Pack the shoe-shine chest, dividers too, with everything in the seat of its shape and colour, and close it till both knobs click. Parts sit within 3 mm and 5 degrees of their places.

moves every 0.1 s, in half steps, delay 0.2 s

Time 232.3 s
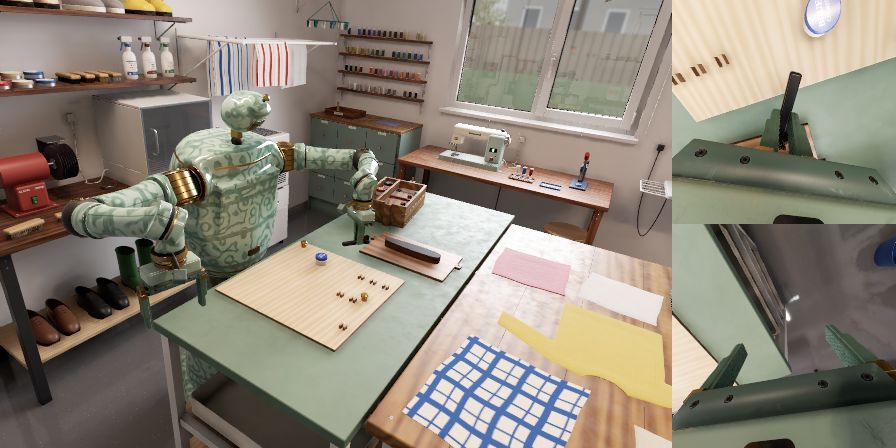C525 R422652441500600500428500431110e362613477 L535672586500600499468501595013e536621659

L565474608502550499500
L564474609502550499500
L564474609502550499500
L565476608502550499500
L564476607502550499500
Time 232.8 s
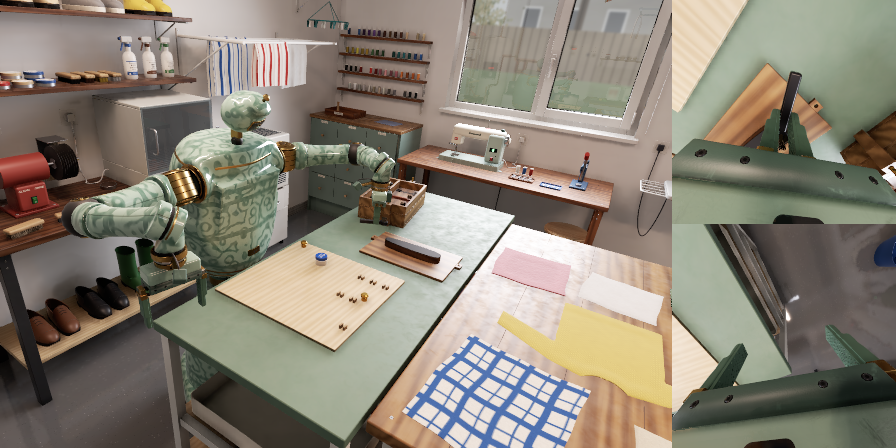C525 R422652442500600500428500431110e362613477 L551666612500600500510500600013e531621679

L557478597502546499500
L547480582502538499500
L534486557502526499500
L520492535500516500500
L509494516
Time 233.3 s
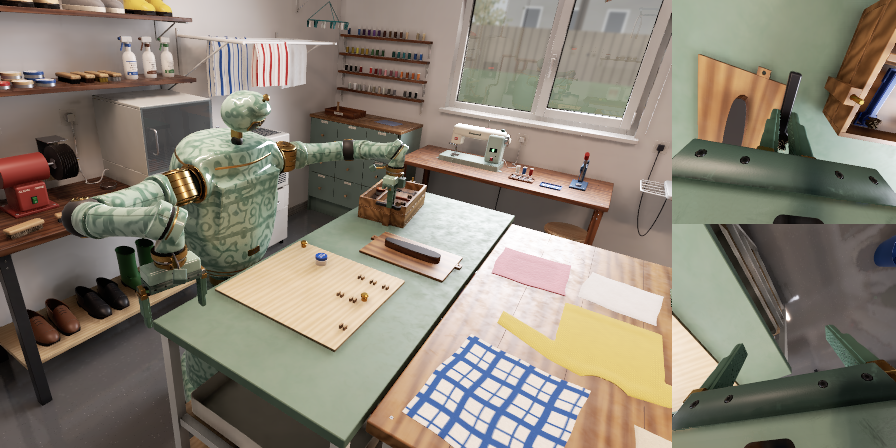C525 R422652442500600500428500431110e362613477 L566660638500600500550500587013e523621694

hold
L500498500
L500500500
B500501501
B500507503
B500518507
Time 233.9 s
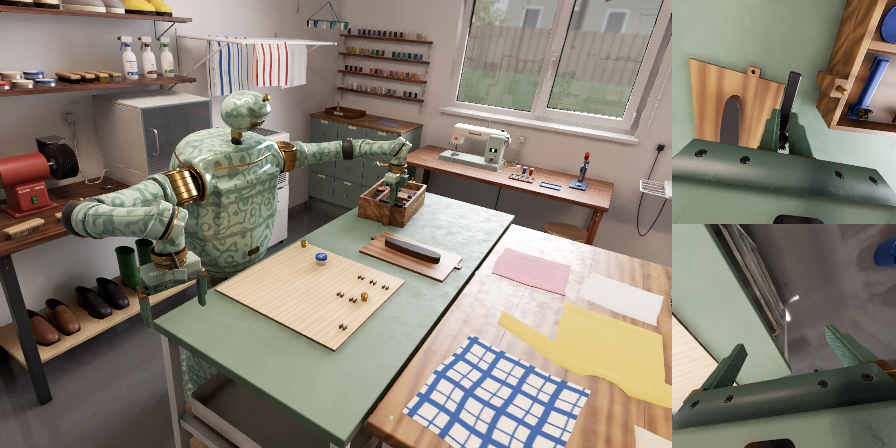C525 R422652442500600500428500431110e362613478 L568660640500600500553500585013e522621695

B499530511
B499540515
B499546517
B498549518
B498548518
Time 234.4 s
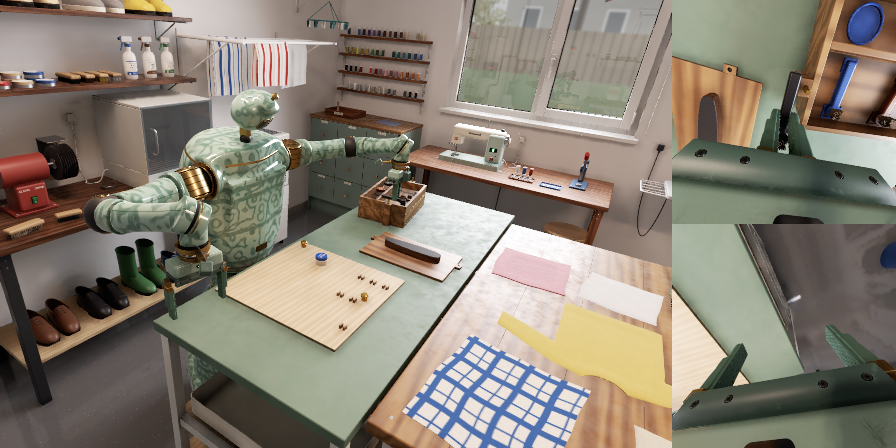C525 R437652455500600500430500428110e377613490 L574660659500600500549500587013e528621714

B499542516
B499532513
B500521508
B500509503
L497496495502500499500
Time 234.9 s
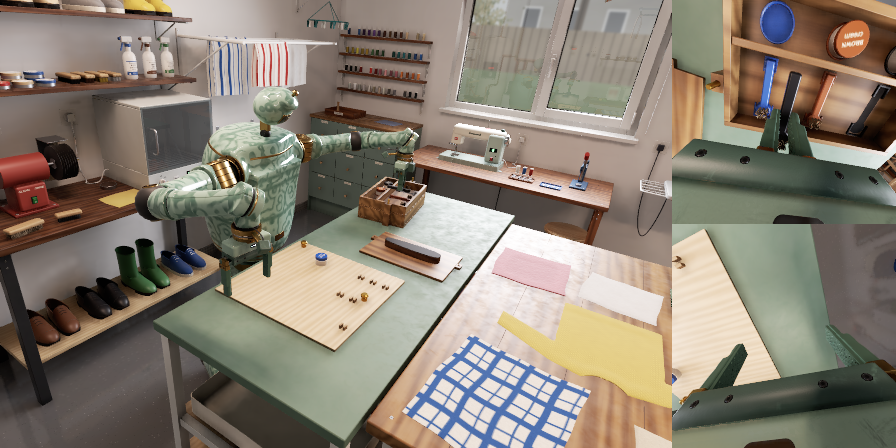C525 R458652476500600500435500424110e394613505 L583660687499600499544501590013e532621737

hold
hold
hold
hold
hold
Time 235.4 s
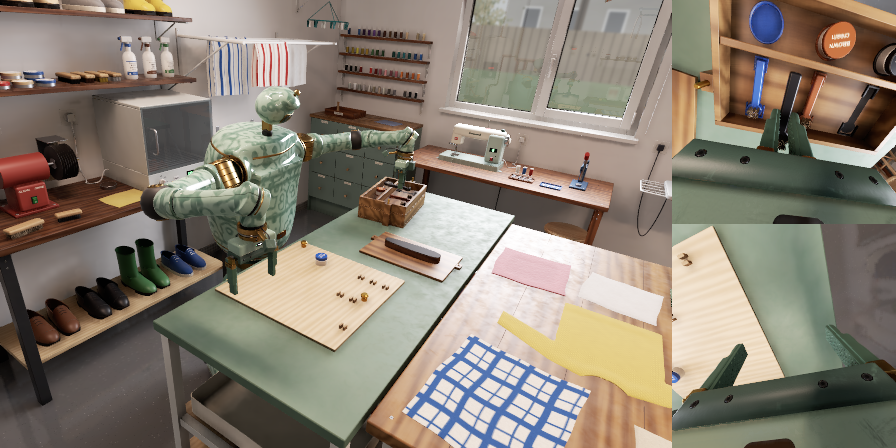C525 R458652476500600500435500424110e394613506 L583660688500600500544500590013e533621738

L504500512
L511502526
L523504550
L536506570
L545510591
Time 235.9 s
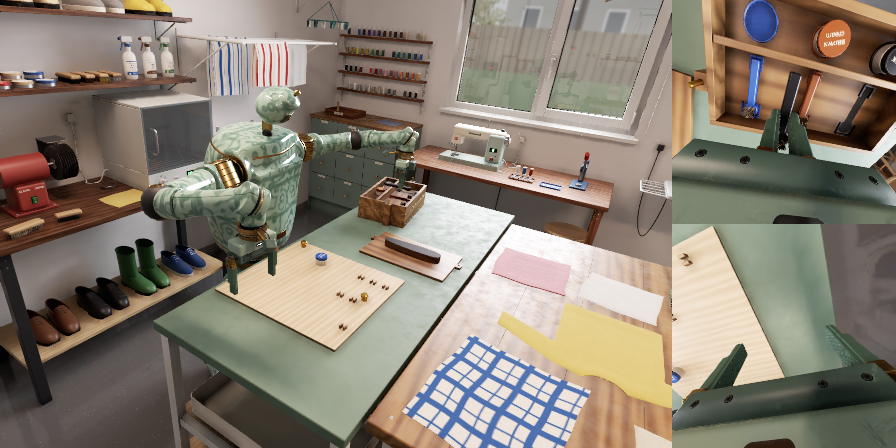C525 R458652476500600500435500424110e394613506 L585660692500600500544500590013e531622739

L551512602
L547512597
L539512582
L526514553
L514514530
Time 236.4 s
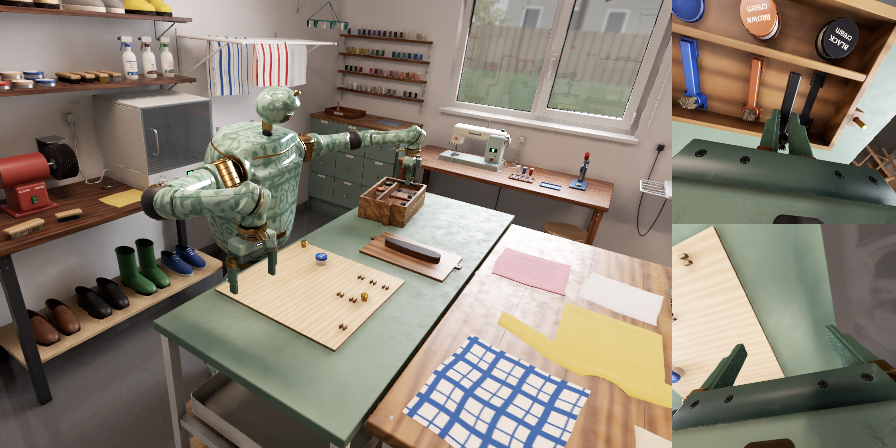C525 R458652476500600500435500424110e394613506 L596663714499600499544501590013e530622741

L507510513
hold
hold
hold
hold
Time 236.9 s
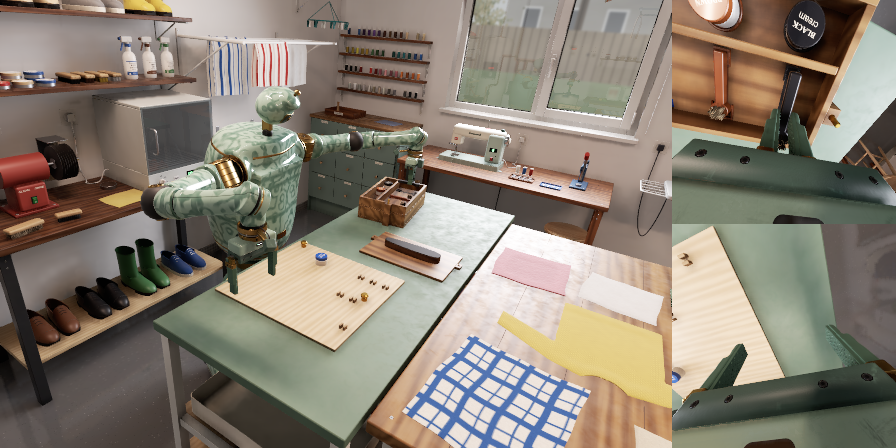C525 R458652476500600500435500424110e394613506 L600666722500600500544500590013e531623740

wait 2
L500506497
L500516497
L502526499499502498500
L500532500
L500528500
L500520500
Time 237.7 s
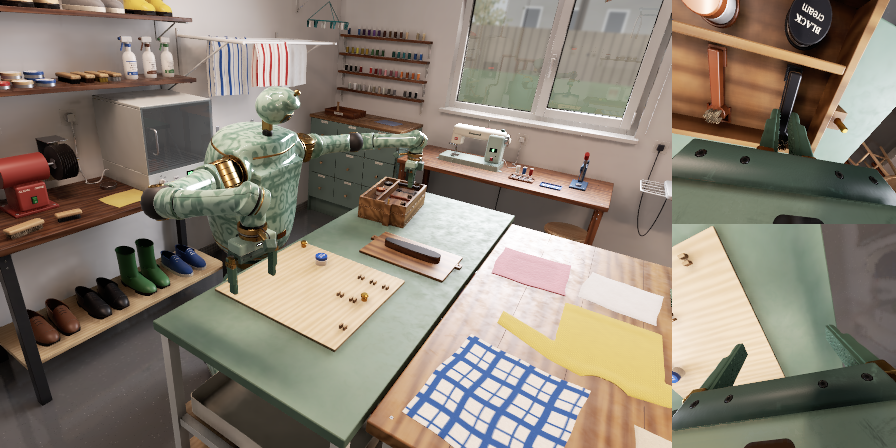C525 R458652476500600500435500424110e394613506 L600671722500600500545500589013e530625740

L498512501
hold
L498500501
L500500500
hold
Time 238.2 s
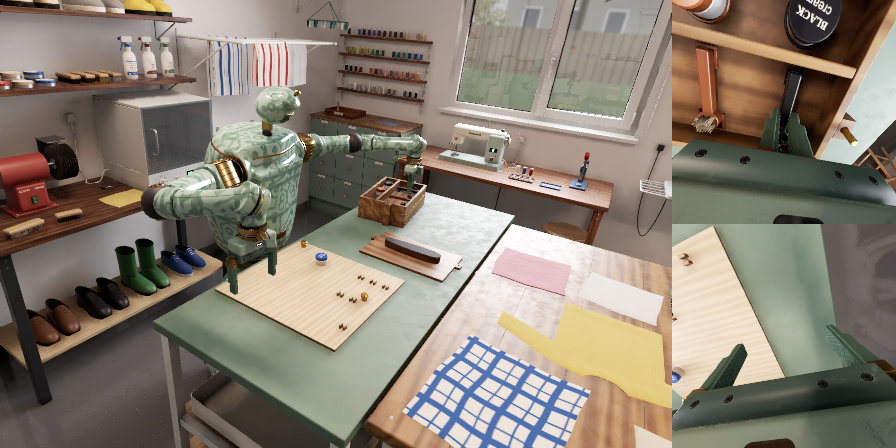C525 R458652476500600500435500424110e394613506 L600675722500600500545500589013e530626741

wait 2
L500500500501500502500
hold
L500502500503500500500
L498504501
L498510501
L498512501
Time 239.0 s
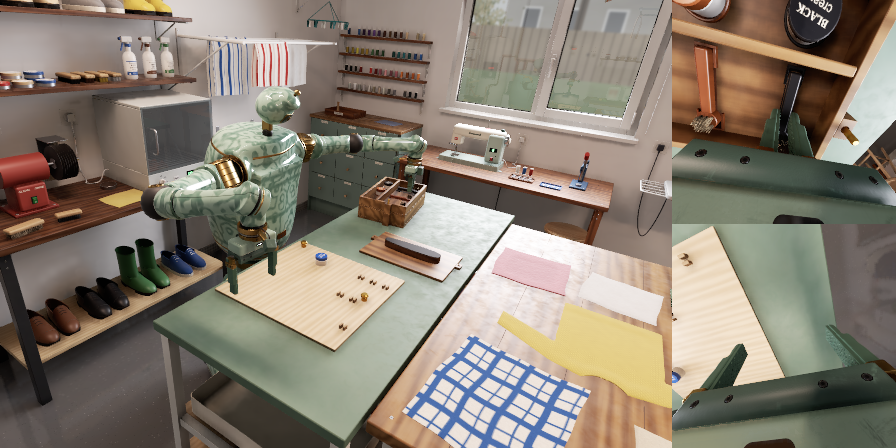C525 R458652476500600500435500424110e394613506 L600675722500600501545499589013e530626740

L500508500
hold
hold
L500504500500500500510
hold
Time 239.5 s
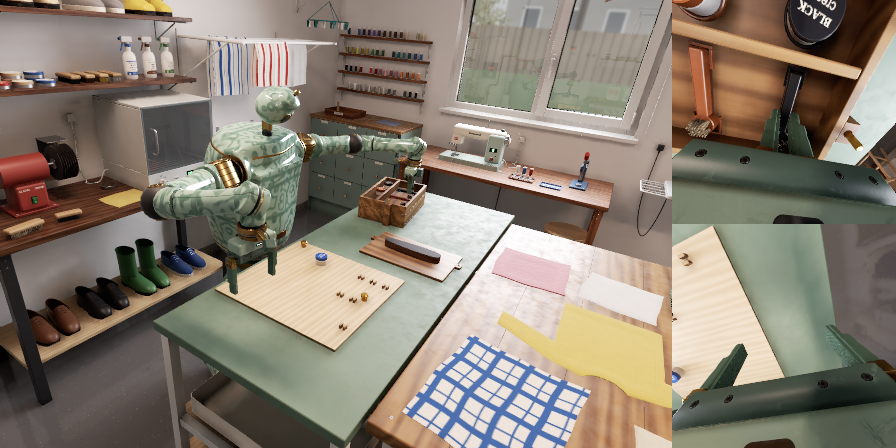C525 R458652476500600500435500424110e394613506 L600677722500600501545499589013e530626740

hold
L498498501
hold
hold
hold
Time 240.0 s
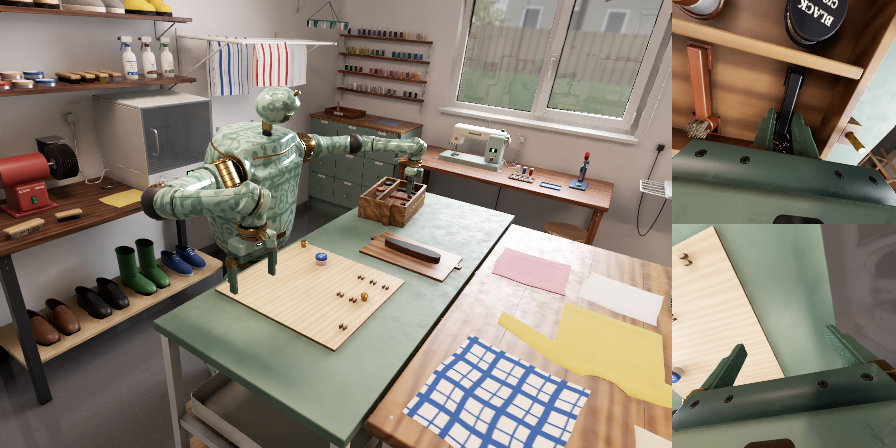C525 R458652476500600500435500424110e394613506 L600677722500600501545499589023e530626740

L500486500
L497470500
L494446495
L488428484500500500503
L471428459
L453442431
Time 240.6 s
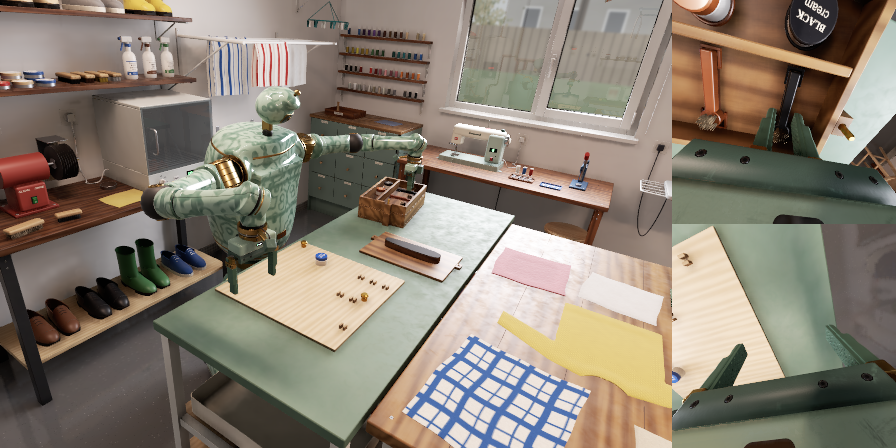C525 R458652476500600500435500424110e394613506 L600671721500600501545499589023e530625740

L439466411
L433488400500500503505
L431500397e502490499
L430504395498500501503e507492493
L427506395
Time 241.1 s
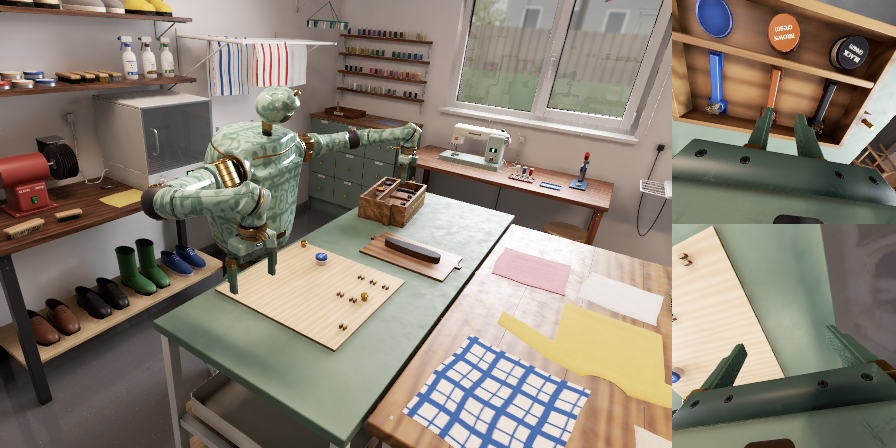C525 R458652476500600500435500424110e394613506 L586658699500600502545498589031e530621741

L427506395498500504503
L430506395
L430506395498500501503
L429506394
L426506393
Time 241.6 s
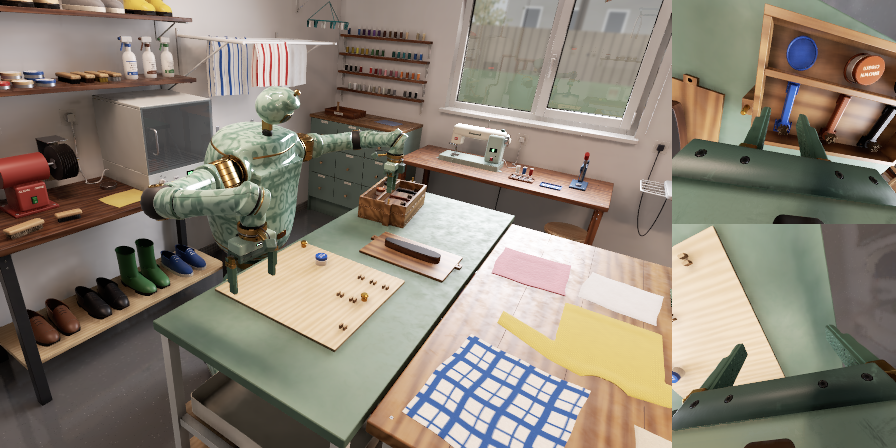C525 R458652476500600500435500424110e394613506 L569660674500600501545499589037e535621735

L427506395
L431506397498500501505
L430506395
L429506394498500501503
L429504394
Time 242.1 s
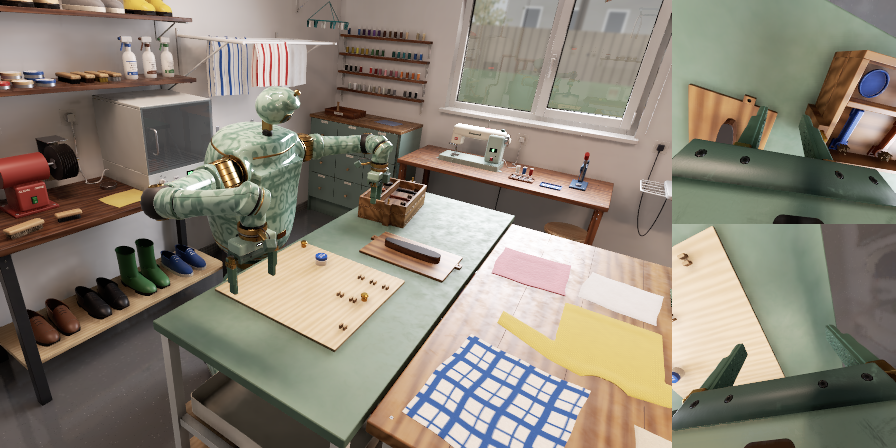C525 R458652476500600500435500424110e394613506 L548662643500600501545499589045e547619711

L428504396498500501503
L428506396
L429506394
L430504395
L429504394498500501505
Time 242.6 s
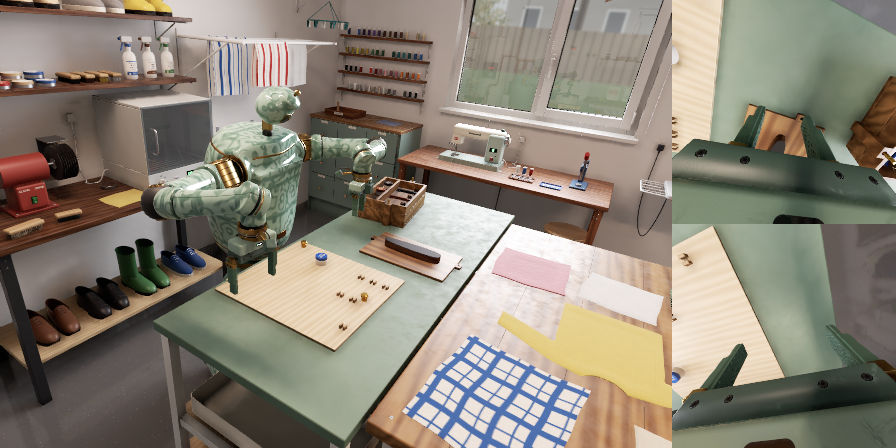C525 R458652476500600500435500424110e394613506 L529663614500600501545499589051e550616679

L429506394
L429508394497500500503
L430516395496500501500e449518394
L435526402e444530405
L448546424
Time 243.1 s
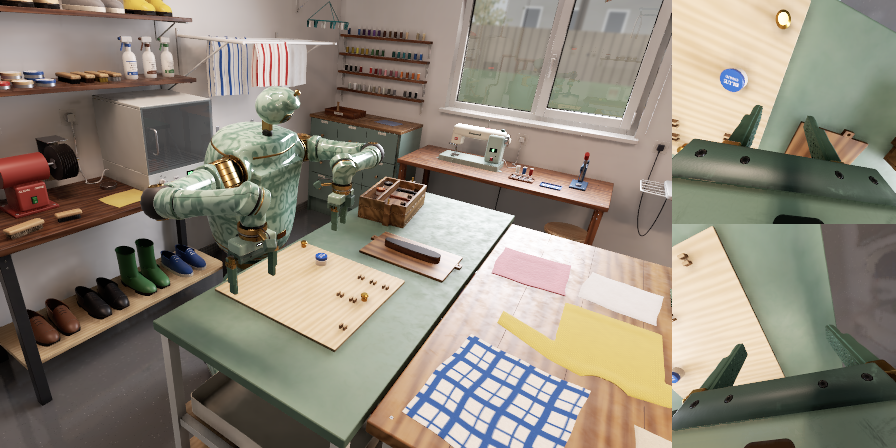C525 R458652476500600500435500424110e394613506 L510665586501600502545498590059e540615648

L463560448
L480554472
L495536489
L499518498
hold
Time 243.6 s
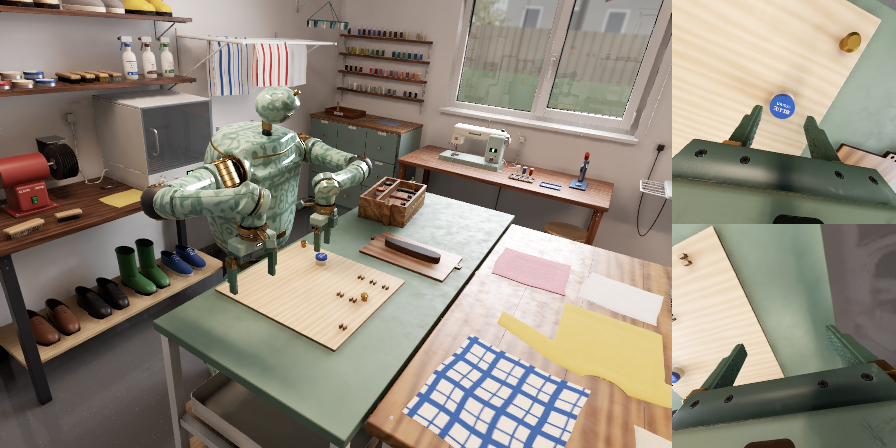C525 R458652476500600500435500424110e394613506 L500677571500600501545499589059e531625636

L500500500
hold
hold
hold
L500508500
L500520500
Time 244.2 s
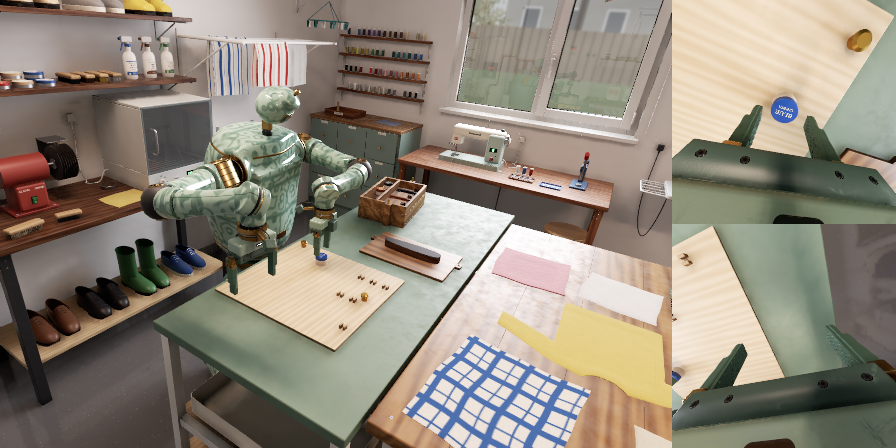C525 R458652476500600500435500424110e394613506 L500679570500600500545500589059e532626636

L500532500
L500538500
L500532500
L498520501
L500508503
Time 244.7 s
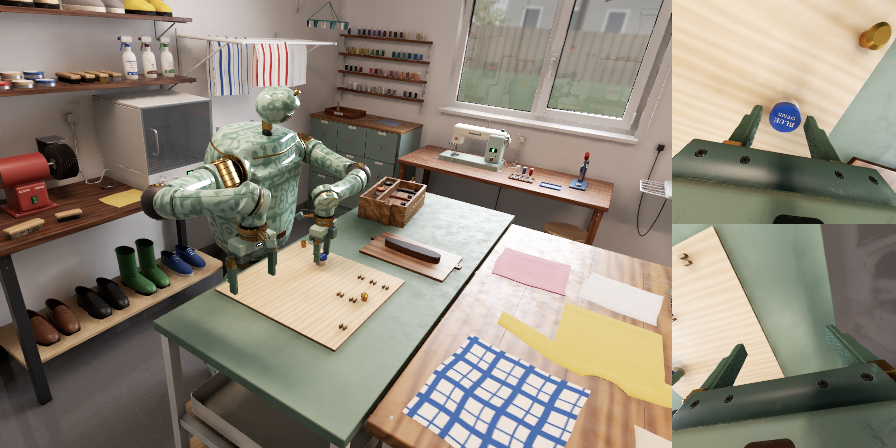C525 R458652476500600500435500424110e394613506 L500687570500600500545500589059e531631636

L500502503
L500500500
L500500500500500500473
hold
hold
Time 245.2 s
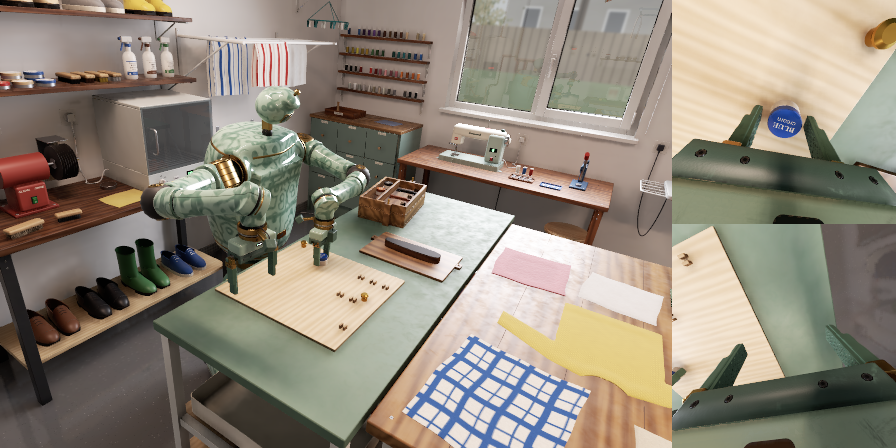C525 R458652476500600500435500424110e394613506 L500688570500600500545500589059e531632636

hold
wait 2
L501488504
L504476512
L516472540
L532474568
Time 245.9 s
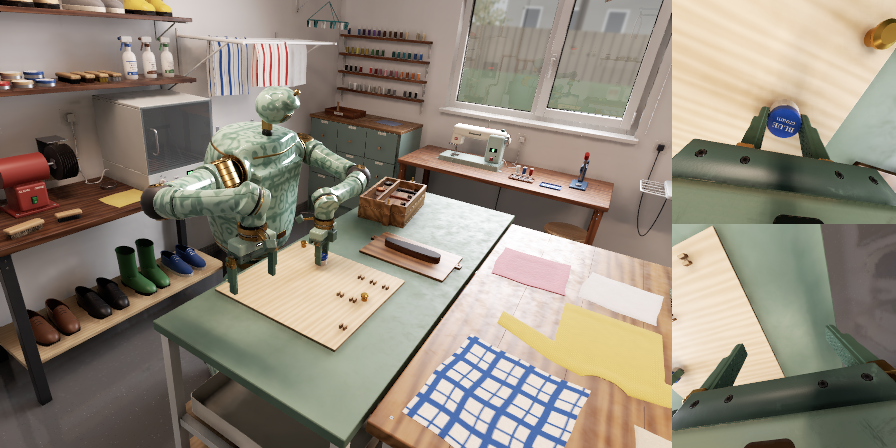C525 R458652476500600500435500424110e394613506 L500687571500600500545500589041e532631637

L542474593
L547474607
L549476613
L550476614e542488613
L551476616
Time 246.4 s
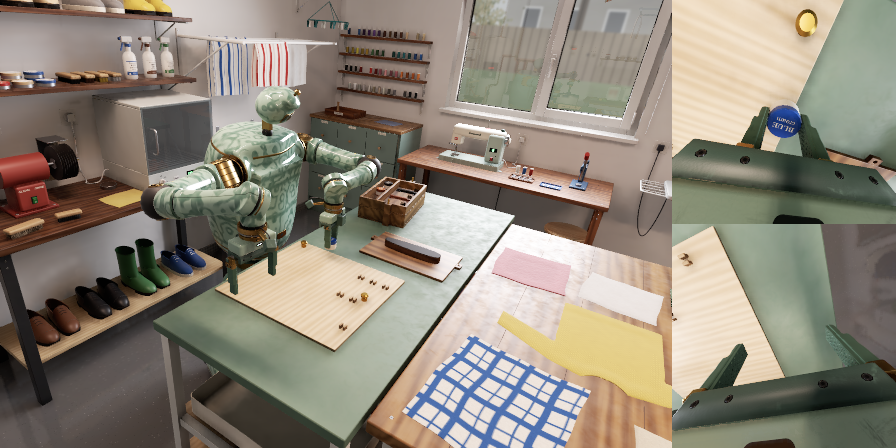C525 R458652476500600500435500424110e394613506 L510680593500600499545501589041e546625661

L551476616
L550476614
L549476613
L551474616
L551476616
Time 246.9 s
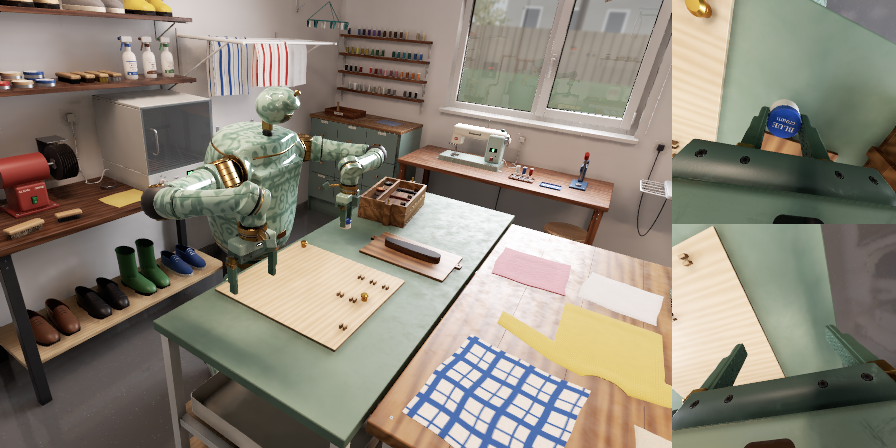C525 R458652476500600500435500424110e394613506 L523674620500600499545501589041e551623688

L551476616
L549476613
L550474612
L552474613
L552476613
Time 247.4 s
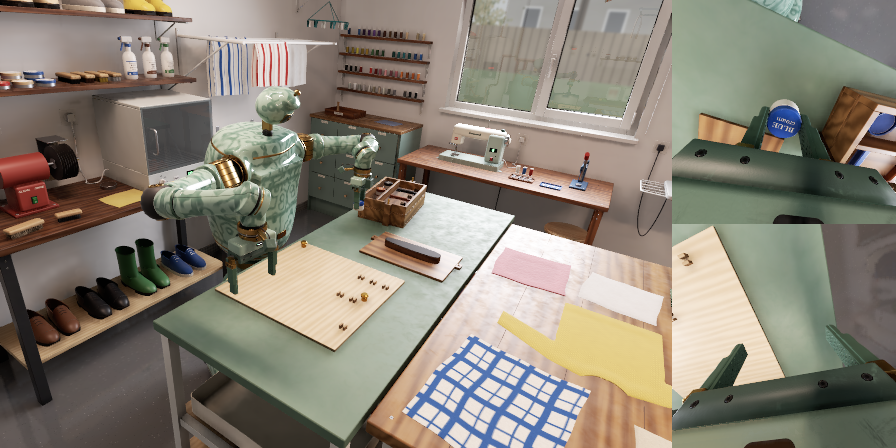C525 R458652476500600500435500424110e394613506 L538666654499600499545501589041e538620730

L550478614
L545486603
L538498584502500499500
L526512553
L511520526
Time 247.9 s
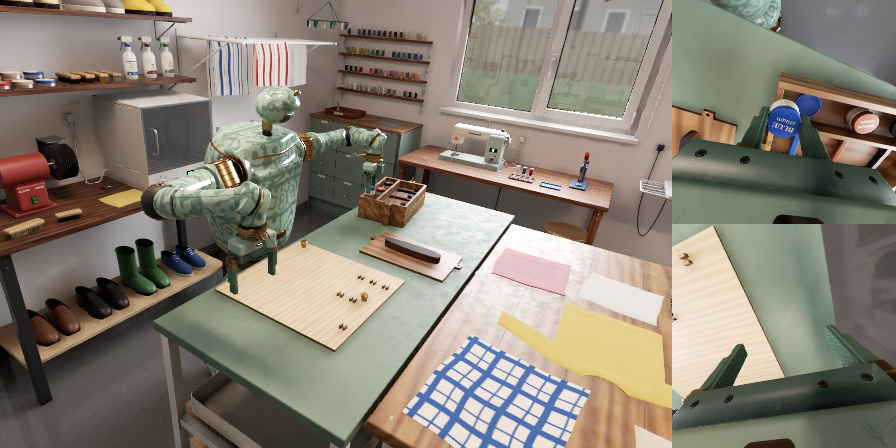C525 R458652476500600500435500424110e394613506 L550661681499600499545501589041e523619747

L504514509
hold
hold
L498498501
hold
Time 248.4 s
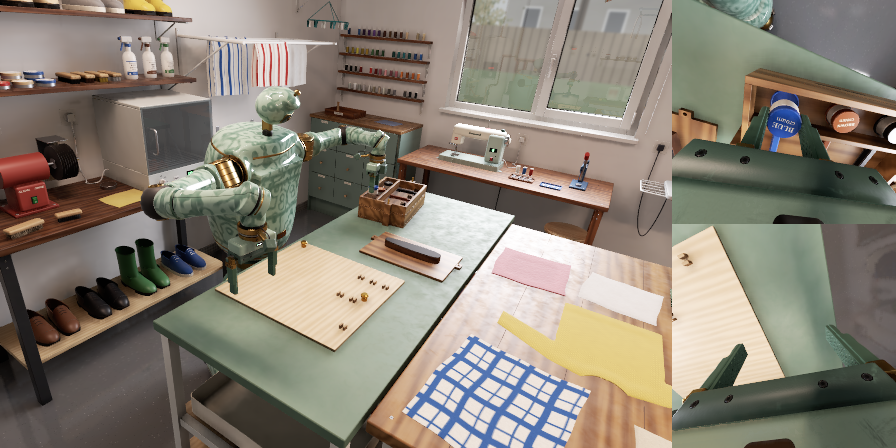C525 R458652476500600500435500424110e394613506 L553665688500600500545500589041e518620751

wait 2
L500508500
L501516502501498502500
L501526502
L500530500
L500528500
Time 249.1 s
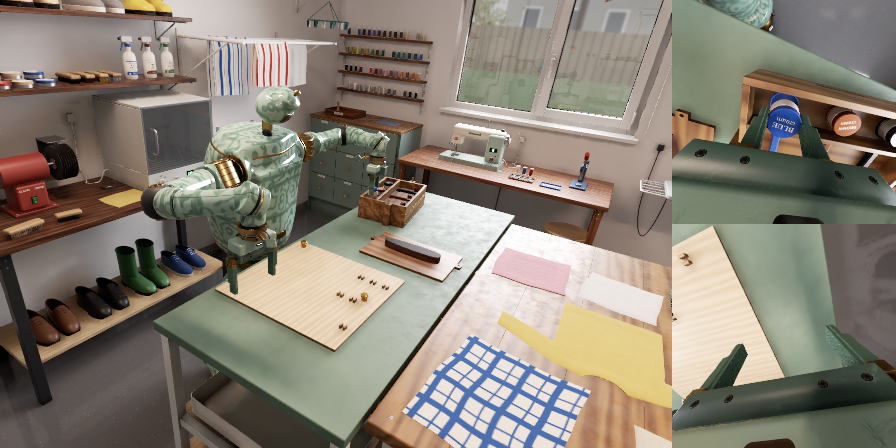C525 R458652476500600500435500424110e394613506 L554667688499600501544500590041e518620751

L500520500
L500512500
L498508501
L498510501
L500512500
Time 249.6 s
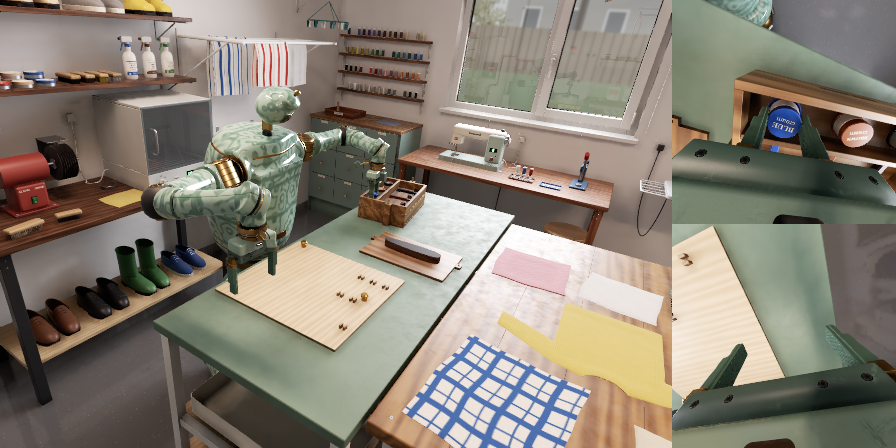C525 R458652476500600500435500424110e394613506 L554673688499600501544500590041e518621751

hold
hold
hold
L498502501500502500511
hold
L500500500500500500500
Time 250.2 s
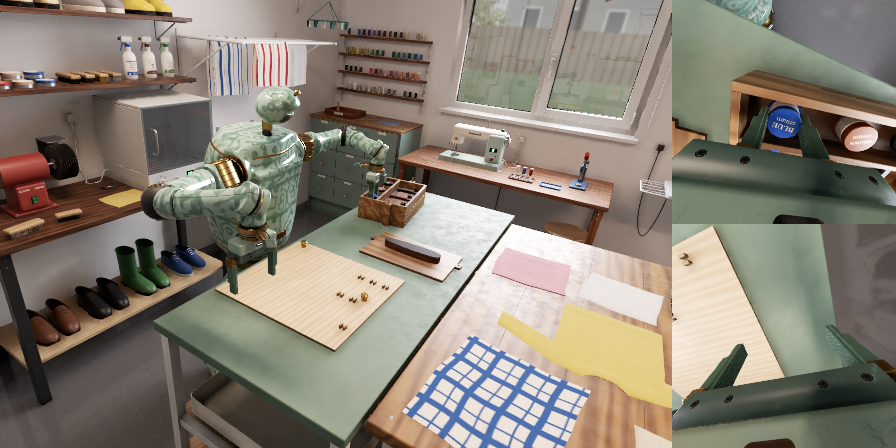C525 R458652476500600500435500424110e394613506 L554675688499600501544500590041e518621751

hold
hold
hold
L498486501
L500470500
L499448496
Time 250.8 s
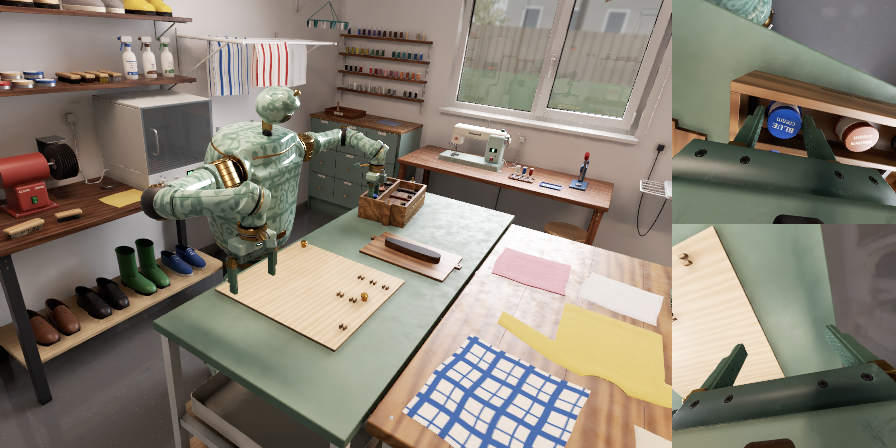C525 R458652476500600500435500424110e394613506 L554675688499600501544500590052e518621751

L502432489500496500500
L508442477500480500500
L512462465501462502500
L515480450501446502500
L518492440500436500503
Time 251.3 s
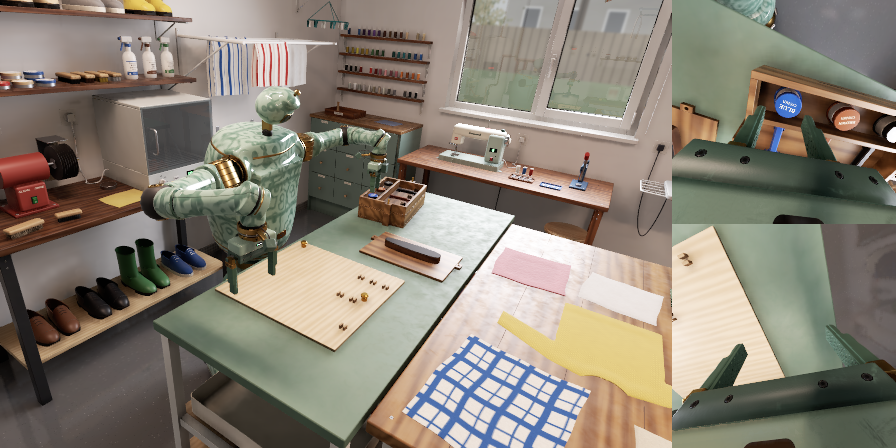C525 R458652476500600500435500424110e394613506 L555661685499600500535500594052e524620747

L520502432500434500500e549488448
L522508428500432500500e548488443
L524510426500432500500
L524514426500432500500
L524512426499432498500
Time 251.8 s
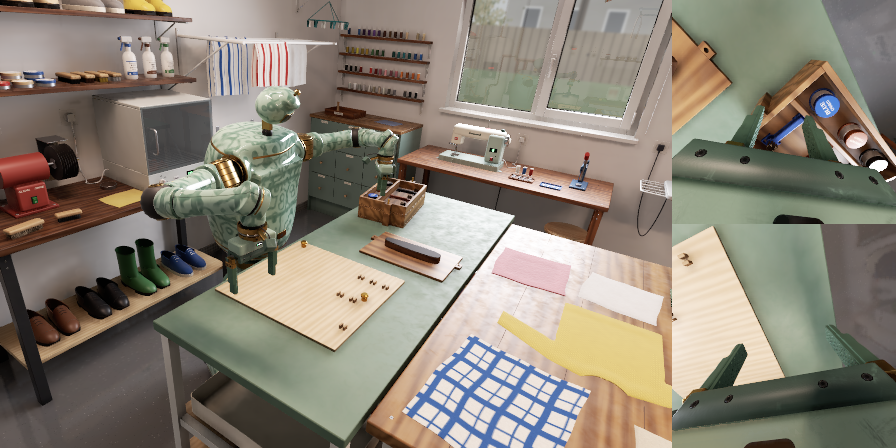C525 R458652476500600500435500424110e394613506 L560661667498600501476499597055e537618732

L522512428499430498504
L522512430499432498500
L522512428497432500500
L522512428497432500500
L523512429500432500500
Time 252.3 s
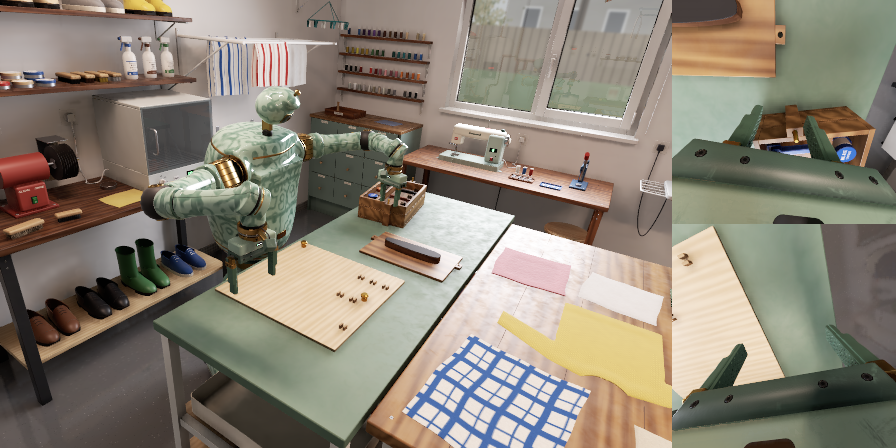C525 R458652476500600500435500424110e394613506 L567664647499600501422499562059e546615714

L523512429500432500500
L524512426499432498504
L524512426499432498500
L523512429499432498500
L523514429499432498500
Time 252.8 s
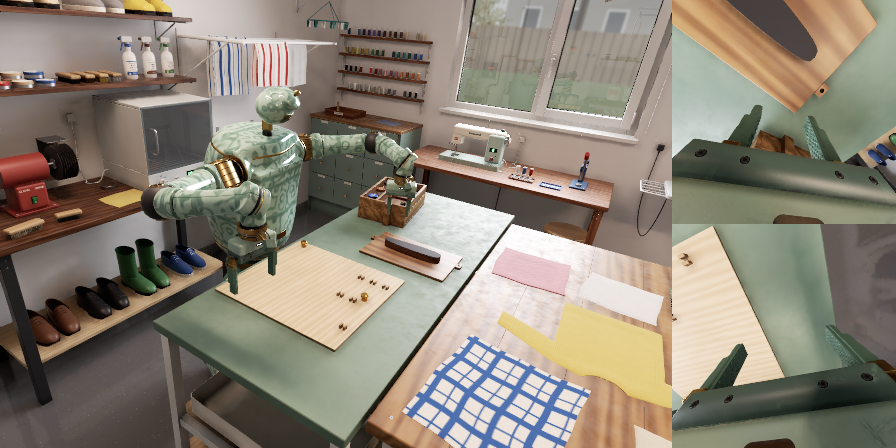C525 R458652476500600500435500424110e394613506 L572668629498600500400498509063e550613698

L522514428499432498500
L524514426499432498500
L524516426499434498503
L521524433499434498500
L518528446499440498500
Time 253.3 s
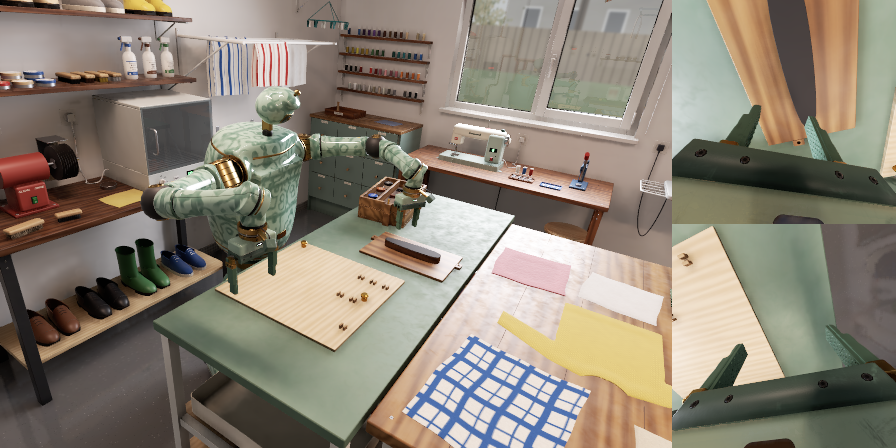C525 R458652476500600500435500424110e394613506 L579671609499600500415500448063e550612676

L513530466499462498500
L507528485
L502518496
L502504499497500500500
L500500500
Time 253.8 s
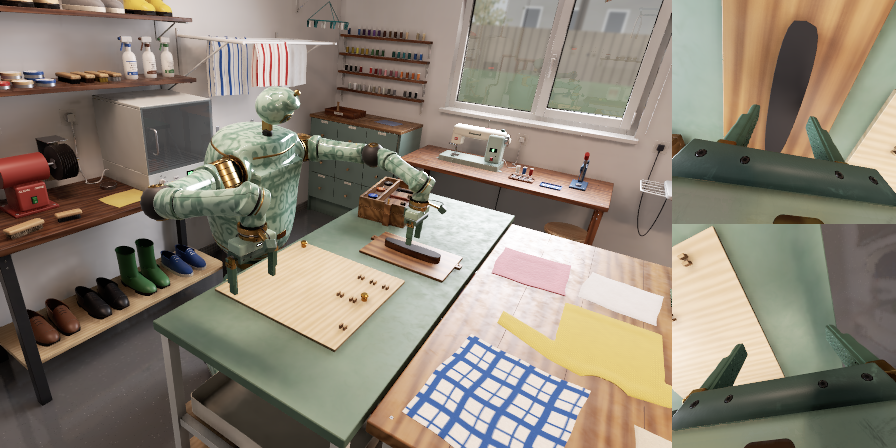C525 R458652476500600500435500424110e394613506 L583679597500600501444500417066e546616659

L498500501500500500500
hold
hold
hold
L500510503
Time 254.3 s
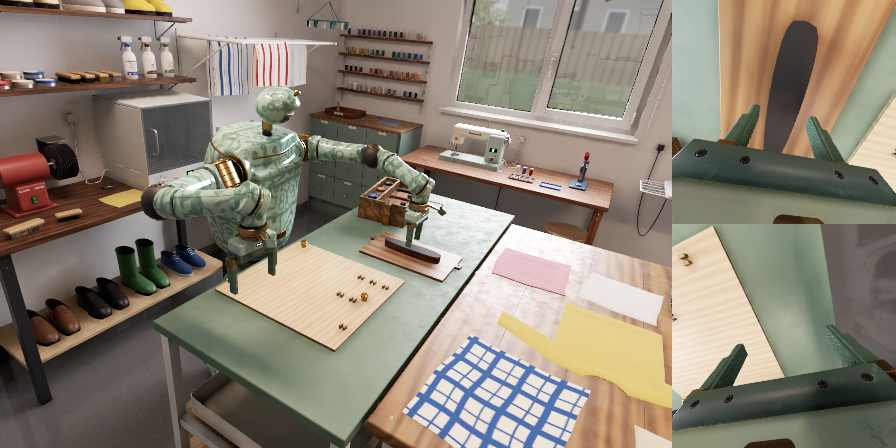C525 R458652476500600500435500424110e394613506 L583679597500600500444500417066e546617659

L498522504
L498536504
L500542503
L498536501
L500522500
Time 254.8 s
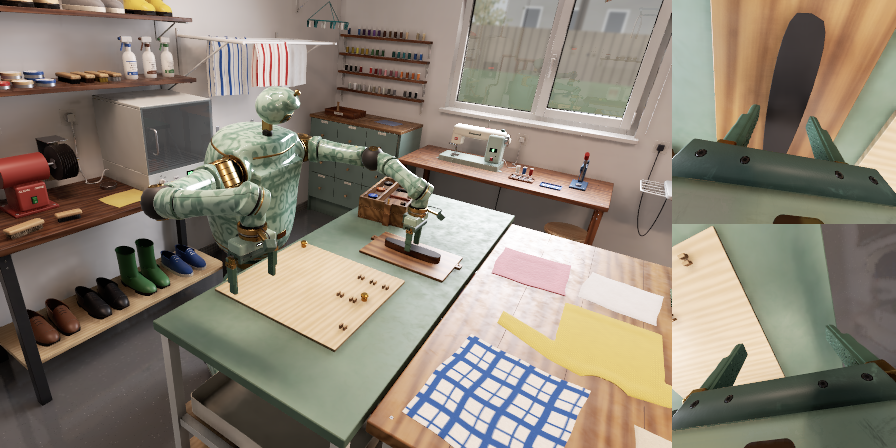C525 R458652476500600500435500424110e394613506 L583685597500600500444500417066e546619660

L498510501
L498502501
hold
L500498500500500500472
hold
hold
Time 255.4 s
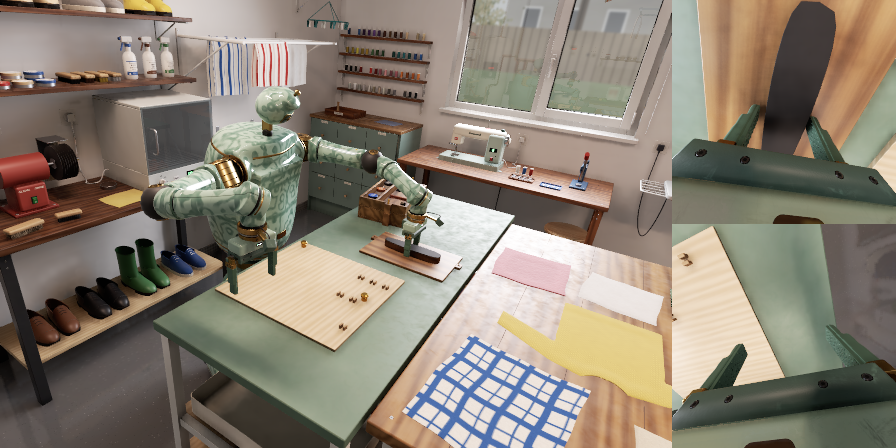C525 R458652476500600500435500424110e394613506 L583690597500600500444500417066e546623659

hold
hold
hold
hold
hold
